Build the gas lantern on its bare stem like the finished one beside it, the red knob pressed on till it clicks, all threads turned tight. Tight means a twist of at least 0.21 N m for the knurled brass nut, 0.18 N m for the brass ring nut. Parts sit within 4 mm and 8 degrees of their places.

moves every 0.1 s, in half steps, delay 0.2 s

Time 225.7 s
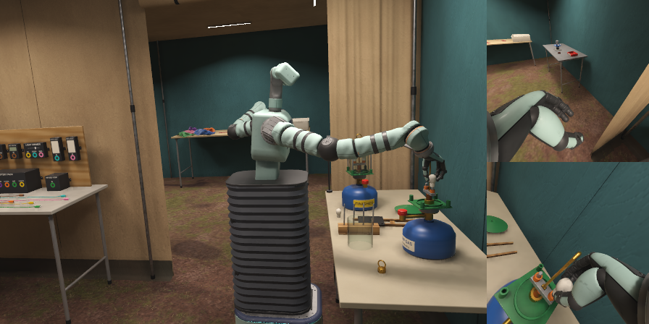C510 R661585580499599515599498516020t513523604i518556605m504556605e575555598 L556560871560574469474481405030t513482604i518439605m503440605e480555812

R500504500
R500504500
hold
hold
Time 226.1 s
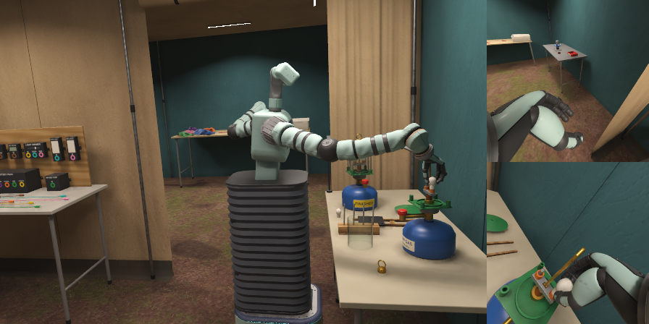C510 R661587580499599515599499516020t513523604i518556605m503555606e575556599 L556560871560574469474481405030t513482604i518439605m503440605e480555812

hold
Rt500504499i500498499m500499499
Rt500501500i500499500m500499500
R499496498t500499500i500501500m500501500
R500496493t500498500i500502500m500502500
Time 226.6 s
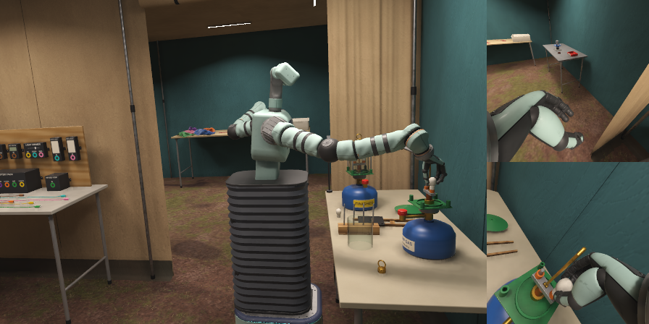C510 R661587580499599515599498516020t513523604i518556605m503556605e575556599 L556560871560574469474481405030t513482604i518439605m503440605e480555812

R501494477t500498500i500502500m500503500
R496490463498500501500t500497500i500503500m500503500
R475476457494498509500t500495500i500506500m500506500
R449460458489498515500t500495500i500505500
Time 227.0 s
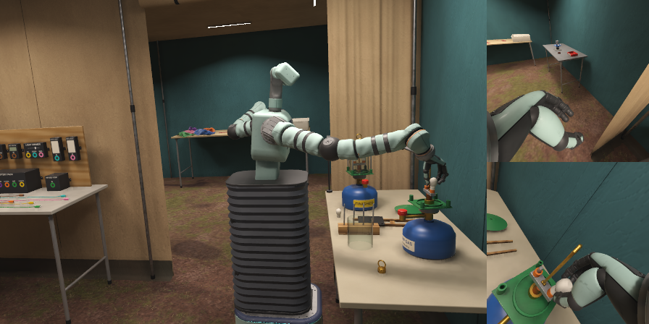C510 R662586577499599515599499516025t513521605i518558605m502558606e578552600 L556560871560574469474481405030t513482604i518439605m503440605e480555812

R425452479485500520500i500503500m501503500
R411456508483500524500
R421482548481498525500
R443514583478498525500
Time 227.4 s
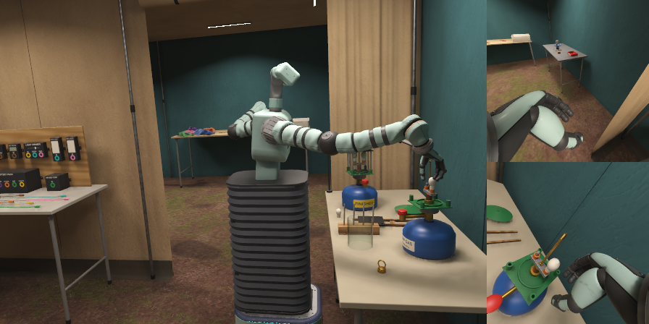C510 R649579570487599506598512516034t513516605i518563605m503563606e568550593 L556560871560574469474481405030t513482604i518439605m503440605e480555812

R470538601479498522500
R490552605479496519500
R499558603478496518500
R499558603480496514500
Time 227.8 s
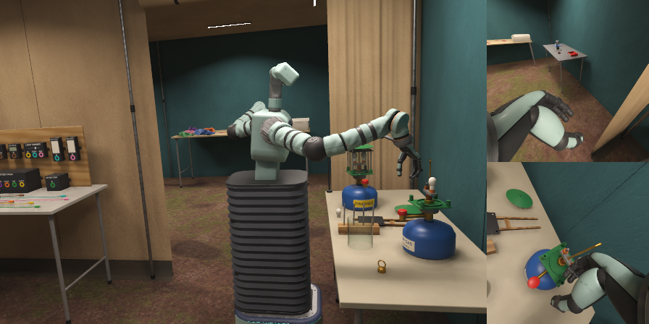C510 R638583587471595488594531514035t513516605i518563605m503563606e560554590 L556560871560574469474481405030t513482604i518439605m503440605e480555812

R490554602480496509500
R483552602481496504500
R478550601483494500500
R473548602483494497500
